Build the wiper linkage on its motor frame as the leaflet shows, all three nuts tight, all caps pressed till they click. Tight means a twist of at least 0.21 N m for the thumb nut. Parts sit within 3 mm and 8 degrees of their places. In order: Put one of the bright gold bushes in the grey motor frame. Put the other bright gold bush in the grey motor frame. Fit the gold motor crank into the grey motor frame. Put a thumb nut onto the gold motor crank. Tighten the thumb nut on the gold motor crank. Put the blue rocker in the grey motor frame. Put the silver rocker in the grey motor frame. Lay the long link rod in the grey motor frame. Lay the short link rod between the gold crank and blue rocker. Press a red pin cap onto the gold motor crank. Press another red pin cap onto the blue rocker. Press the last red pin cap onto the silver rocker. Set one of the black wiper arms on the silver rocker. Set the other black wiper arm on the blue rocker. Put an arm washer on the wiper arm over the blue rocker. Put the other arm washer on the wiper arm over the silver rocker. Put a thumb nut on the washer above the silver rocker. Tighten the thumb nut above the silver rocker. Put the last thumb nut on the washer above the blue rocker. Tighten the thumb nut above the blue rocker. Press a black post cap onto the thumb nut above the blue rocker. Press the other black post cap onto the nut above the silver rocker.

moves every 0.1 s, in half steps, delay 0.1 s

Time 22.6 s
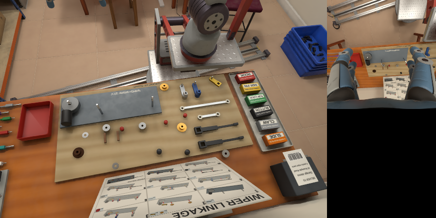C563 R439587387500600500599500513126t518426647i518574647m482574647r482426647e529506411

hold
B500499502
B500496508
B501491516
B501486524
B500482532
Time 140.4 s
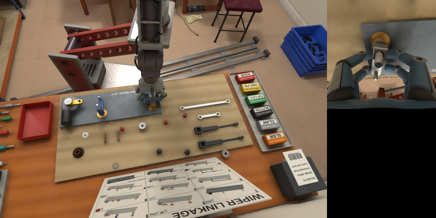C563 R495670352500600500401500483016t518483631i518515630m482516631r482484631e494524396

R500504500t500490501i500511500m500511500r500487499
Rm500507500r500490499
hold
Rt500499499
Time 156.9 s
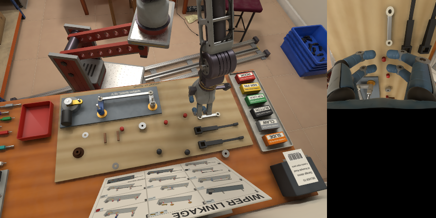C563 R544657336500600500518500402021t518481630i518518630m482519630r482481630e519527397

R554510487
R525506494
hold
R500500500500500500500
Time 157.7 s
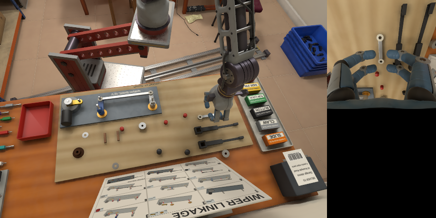C563 R557660333500600500519500402021t518481630i518518630m482519630r482481630e526532394

R497574502
R498562501
R500540500
hold
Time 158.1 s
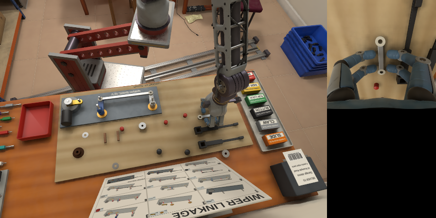C563 R557674333500600500519500402021t518481630i518518630m482519630r482481630e529538388

hold
Ri500500501
Rt500502501i500499501m500499501r500501501
Rt500506500i500496500m500496500r500505500
Rt500505500i500495500
Rt500504500i500495500m500495500r500505500
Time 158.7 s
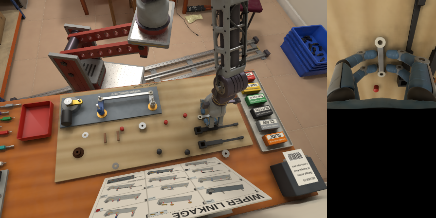C563 R557675333500600500519500402016t518485631i518516631m482517630r482483631e529539387

Rt500503500i500495500m500495500r500505500
Ri500495500m500495500r500505500
Rt500498500i500500499m500495500r500502500
Rt500500499i500496498m500497498r500503498
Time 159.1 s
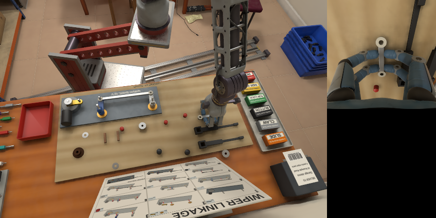C563 R557675333500600500519500402009t518488631i518513631m482513631r482487631e529539387

Rt500503497i500493496m500494496r500507496
Rt500507496i500490495m500491494r500510494
hold
R500490500i500492496
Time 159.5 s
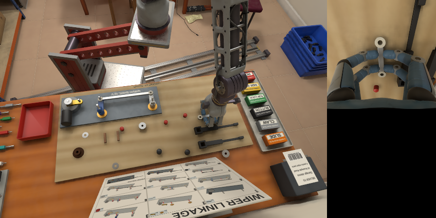C563 R557675333500600500519500402008t518488630i518511630m482511630r482488630e529539387

R496476501500504500500t500505497
R473460504500520500500
R444450507500542500500
R412450513500566500500
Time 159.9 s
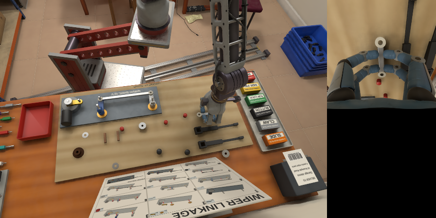C563 R553669334500600500509500400007t518488630i518511630m482511630r482488630e527536389

R389456516500584500500
R376460518500594500500
R373462518501596502500
R375462517501594502500
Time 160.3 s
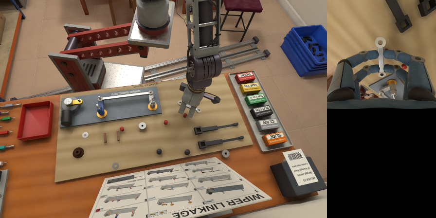C563 R530660337501600500451500413007t518488630i518511630m482511630r482488630e514526396

R375462517501594502500
R376464518501596502500
R376466518501596502500
R373476518501596502500
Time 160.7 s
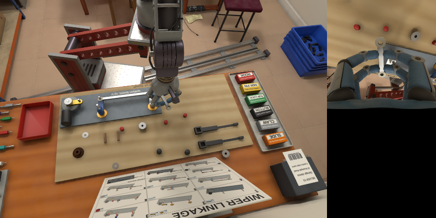C563 R504652341501600500407501464007t518488630i518511630m482511630r482488630e500519403

R371486517501598502500
R371500517501598502500
R369508518500598503500
R369516518501598502500
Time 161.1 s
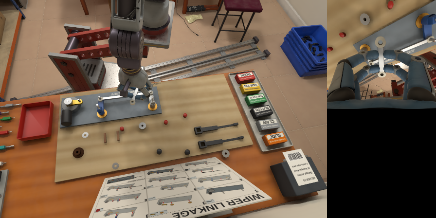C563 R478650345501600500406501533007t518488630i518511630m482511630r482488630e488517407

R371516517501598502500
R371518517501598502500
R376522518500594503500
R397526513501578502500
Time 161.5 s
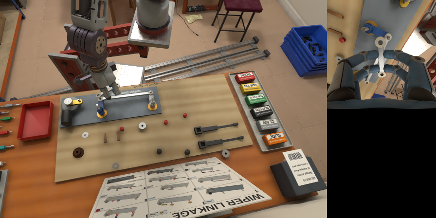C563 R451653348501600500450501587007t518488630i518511630m482511630r482488630e475519407

R426524510501556502500
R461516503501530502500
hold
hold
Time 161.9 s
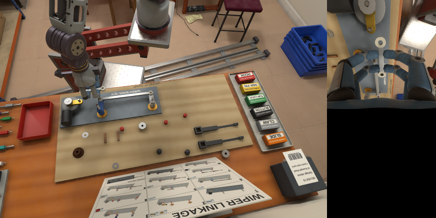C563 R438657350501600500483500598007t518488630i518511630m482511630r482488630e466522405

hold
R491502487500500503500
R482504474
R481506469
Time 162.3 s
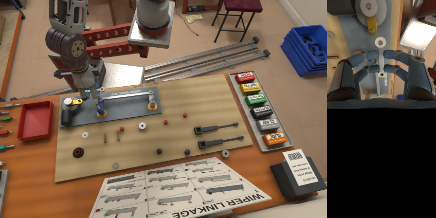C563 R437658349500600500482500598007t518488630i518511630m482511630r482488630e466523404

R483508475500498500500
R489512484
R494516492
R499518498
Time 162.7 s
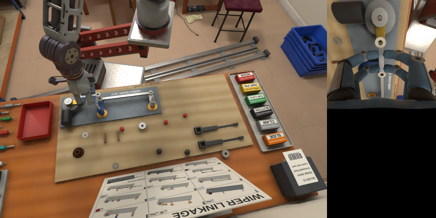C563 R433660344500600500482500598007t518488630i518511630m482511630r482488630e463526400

R500516500
R500512500
hold
R500502500
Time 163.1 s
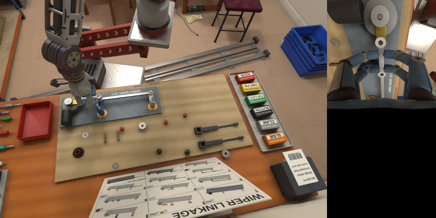C563 R434662344499600500482500598007t518488629i518511630m482511630r482488630e463528398

hold
R500500500t500504499m500491495
R500506500
R500512500
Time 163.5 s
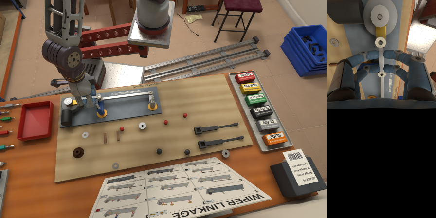C563 R434663344499600500482500598008t518488630i518511630m482511630r482488630e463528398

R500514500
R500512500
hold
hold
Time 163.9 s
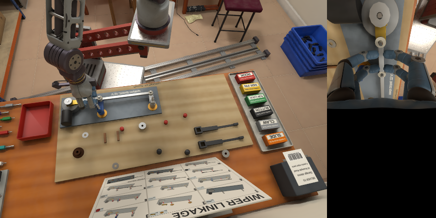C563 R434665344500600500482500598008t518488630i518511630m482511630r482488630e462529397

hold
Rt500502498i500496498m500495497r500505497
Rt500500499i500499500m500499500r500501500
Rt500499500i500501500m500501500r500499500
hold
Rt500499500i500501499m500501499r500499499
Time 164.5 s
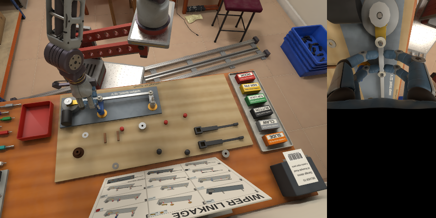C563 R434665344499600500482500598010t518487630i518512630m482512630r482487631e462529397

Rt500499500i500501500m500501500
Rt500496500i500504500m500504500r500496500
hold
hold
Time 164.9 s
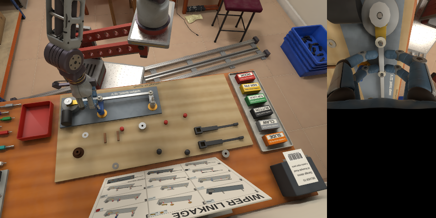C563 R434665344500600500482500598013t518485630i518514630m482514630r482486630e462529397

Ri500502500
R500486500
R500456500
R515430497500496500500
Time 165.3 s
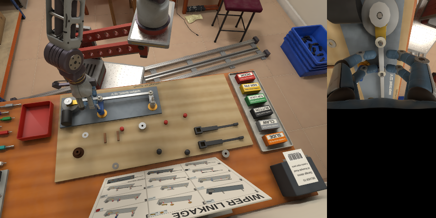C563 R434664344500600500482500598019t518482630i518517630m482517630r482483630e462529397

R543420492500490500500
R577438485500482500500
R607470479500476500500
R627496475502472499500
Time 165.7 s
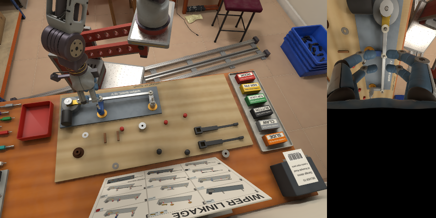C563 R442650342499600499475500597019t518482630i518517630m482517630r482483630e470521405

R633504473502470499500
R633506473502468499500
R633506473499468498500
R633506473499468498500
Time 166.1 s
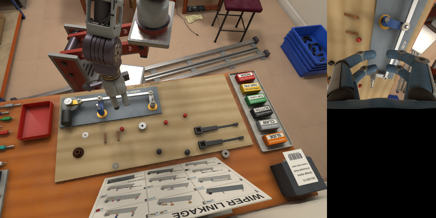C563 R469650337499600500455499589019t518482630i518517630m482517630r482483630e483520403

R633506473499470498500
R630514473502470499500
R627528475502470499500
R609542478499474498500
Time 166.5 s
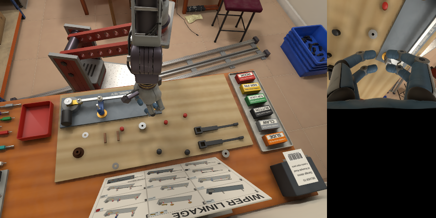C563 R496651332499600500436499577019t518482630i518517630m482517630r482483630e495522399

R581546483499482498500
R548538488499490498500
R521520495
R503504500499498498500
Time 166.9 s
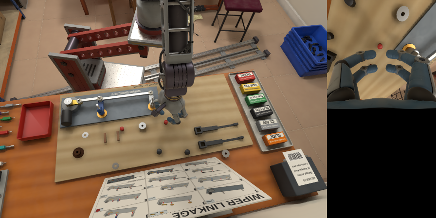C563 R514660328499600500426499567019t518482630i518517630m482517630r482483630e504528391

hold
hold
R500516500t500497500i500504500m500504500r500497500
R498534501
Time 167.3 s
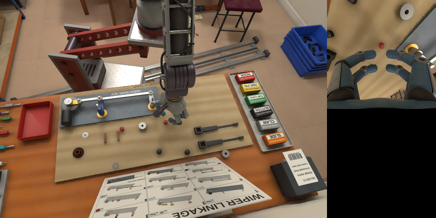C563 R514660328499600500425500567019t518482630i518517630m482517630r482483630e504528391

R500550503502500499500r500497500
R500554503
R501548502
R500534500
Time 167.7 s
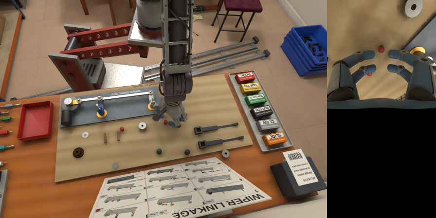C563 R514669328500600500425500567026t518479630i518521630m482521630r482480630e505532386

R500516500
R500506500
hold
hold
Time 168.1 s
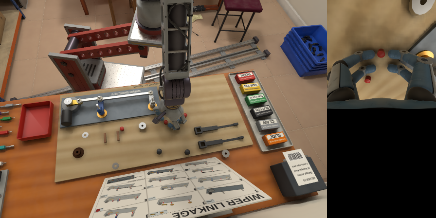C563 R514674328500600500425500567026t518479630i518521630m482521630r482479630e505535383

Rt500505500i500497500m500497500r500503500
Rt500506500i500495500m500495500r500505500
hold
Rt500503500i500495500m500495500r500505500
Ri500495500m500495500r500505500
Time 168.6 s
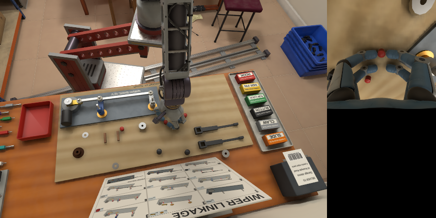C563 R514674328500600500425500567016t518485630i518517630m482517630r482483630e505535383

Rt500502500i500495500r500505500
Rt500498500i500501500m500495500r500505500
Ri500501500m500495500r500505500
Rr500505500
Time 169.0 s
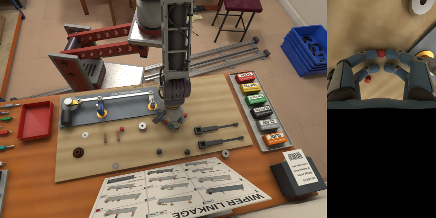C563 R514674328500600500425500567015t518485631i518515631m482511630r482489631e505535384

Rt500499500m500495500r500505500
Rm500495500r500505500
Rt500502500i500499500m500499500r500501500
Rt500506498i500493497m500496497r500505497
Rt500503500i500498500m500498500r500502499
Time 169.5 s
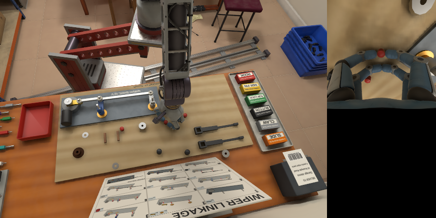C563 R514674328500600500425500567016t518484631i518515631m482507631r482494631e505535383

Ri500499499m500498499r500502499
Rt500504498i500494497m500494497r500506497
Rt500507496i500489494m500489493r500511493
Rt500509495i500487493m500488492r500513492
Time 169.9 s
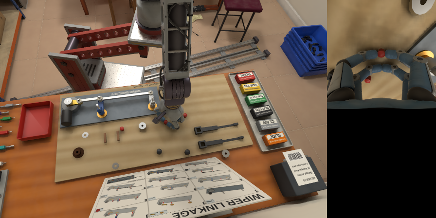C563 R514674328500600500425500567013t518486631i518514630m482507631r482494631e505535383

R500494500m500487493r500513492
R500484500i500488494
R494462502500502500500
R482438503500504500500m500487492
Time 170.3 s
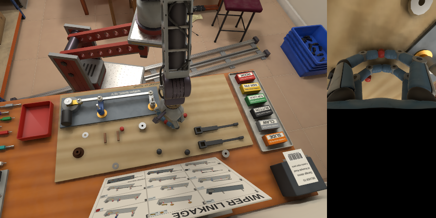C563 R514672328500600500425500567011t518487630i518513630m482506630r482495631e505534384

R460416506500510500500
R435410511500514500500
R411422519500520500500
R391452522500526500500
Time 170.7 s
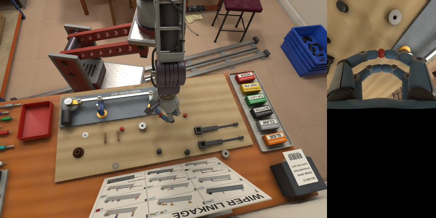C563 R506657330500600500430500571011t518487630i518513630m482506631r482495631e500525394

R380476523500528500500
R372490523501528502500
R371494524501528502500
R372496523501530502500
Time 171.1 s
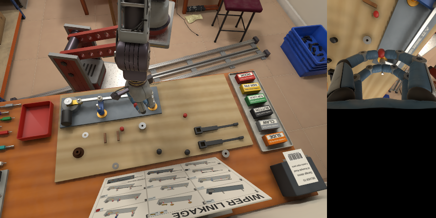C563 R482650334500600500445501583011t518487630i518513630m482506631r482495631e488520401

R373496525500530500500
R372498523501528502500
R372504523501528502500
R375512524501528502500
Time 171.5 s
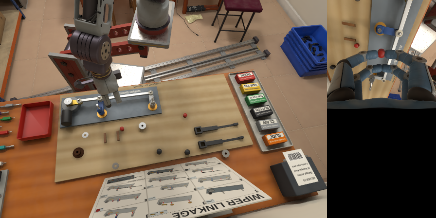C563 R456649339501600500463501593011t518487630i518513630m482506631r482495631e476520404

R393524521500524503500
R423538515500518503500
R457538508501510502500
R482520503
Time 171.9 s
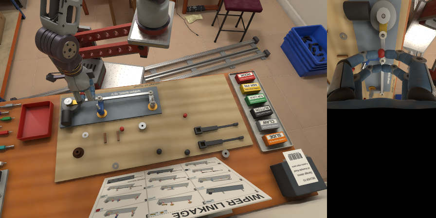C563 R434654344500600500480500598011t518487630i518513630m482506631r482495631e465524403

hold
R500500500498500501500
hold
hold
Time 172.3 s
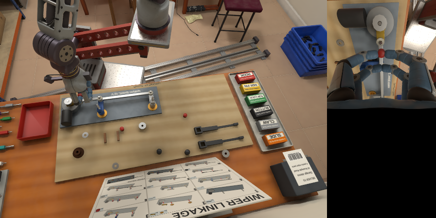C563 R431656344500600500481500598011t518487630i518513630m482506631r482495631e463525401

R489506495
R480510492
R481514494
R489516498
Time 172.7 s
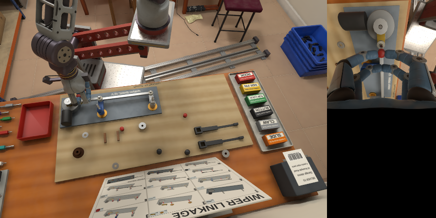C563 R429658343500600500481500598011t518487630i518513630m482506631r482495631e462527400

R496520498
R500520500
hold
R500504500
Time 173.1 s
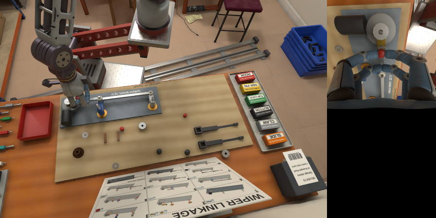C563 R428661343500600500481500598011t518487630i518513630m482506631r482495631e460529398

hold
hold
R500504500t500510494i500486493m500485490r500515490
R500508500t500513492i500482489m500481486r500519486
R500512500i500481489r500520485
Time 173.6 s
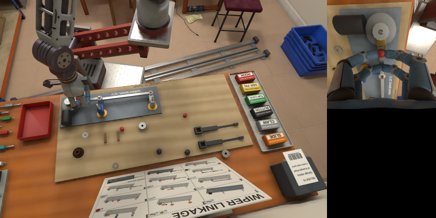C563 R428662343500600500481500598010t518487630i518513630m482506631r482495631e460529398

R500514500t500513492i500480488m500481486
R501516502t500513493i500480489
R501514502
R501514502i500480490
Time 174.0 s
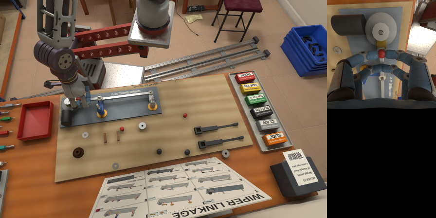C563 R428663343499600499482500598010t518488629i518514629m482505630r482495630e459529397

hold
hold
R501506502
R501498502
R501494502
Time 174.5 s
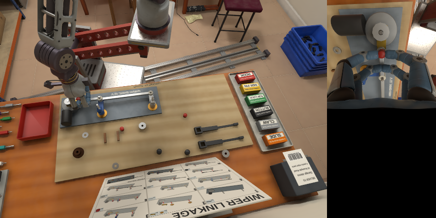C563 R428663343499600499482500598010t518488629i518514629m482505630r482495630e460529398

R501492502
R500492500
hold
Rt500514491i500480487
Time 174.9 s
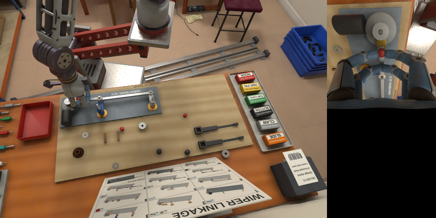C563 R428662343500600500481500598010t518487631i518513631m482505630r482495630e460529398

hold
Rt500511493i500484491m500485490r500516490
Rt500504498i500494497m500494497r500506497
Rt500499500i500499500m500499500r500501500
Ri500501500m500501500r500499500
Rt500499499
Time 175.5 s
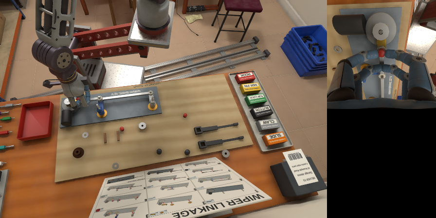C563 R428662343500600500481500598012t518487632i518514632m482506631r482494631e460529398

Ri500500499m500500499r500499499
Rt500497499i500502499m500502499r500498499
Rt500494499i500506498m500508499r500492499
Rt500491500i500510498m500513500r500487500
